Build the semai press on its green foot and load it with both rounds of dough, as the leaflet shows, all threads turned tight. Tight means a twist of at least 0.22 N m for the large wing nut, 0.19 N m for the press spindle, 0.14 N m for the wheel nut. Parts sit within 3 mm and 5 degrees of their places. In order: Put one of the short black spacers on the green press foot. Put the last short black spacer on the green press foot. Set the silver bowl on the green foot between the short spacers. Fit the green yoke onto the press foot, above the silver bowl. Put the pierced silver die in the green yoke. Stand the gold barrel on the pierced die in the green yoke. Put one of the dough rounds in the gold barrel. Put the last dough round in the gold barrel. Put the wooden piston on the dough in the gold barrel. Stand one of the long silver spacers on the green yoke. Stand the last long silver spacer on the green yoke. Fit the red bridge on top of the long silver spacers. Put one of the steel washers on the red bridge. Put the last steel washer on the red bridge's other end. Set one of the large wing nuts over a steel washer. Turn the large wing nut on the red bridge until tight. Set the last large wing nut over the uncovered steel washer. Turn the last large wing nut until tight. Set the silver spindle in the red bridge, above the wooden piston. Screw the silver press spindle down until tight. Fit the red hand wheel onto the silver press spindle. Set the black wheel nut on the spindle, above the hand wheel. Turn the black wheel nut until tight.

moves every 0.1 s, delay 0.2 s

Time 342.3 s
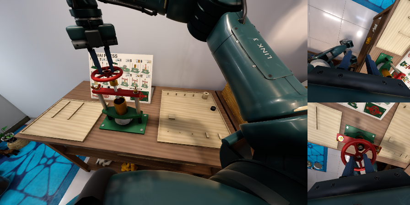C542 R461539337500600500592500538026e533500324 L411544272500600500502500600042e372520216 E476542

R504504513
R502505506
R501506501
R501508498
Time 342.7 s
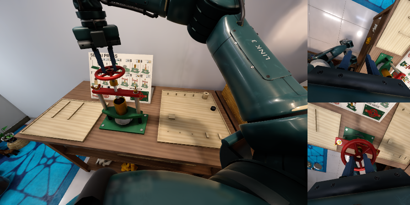C542 R462540341500600500592500538026e534501325 L411544272500600500502500600042e372520216 E476542

R501512499
R500515500
R500515500
R500517500
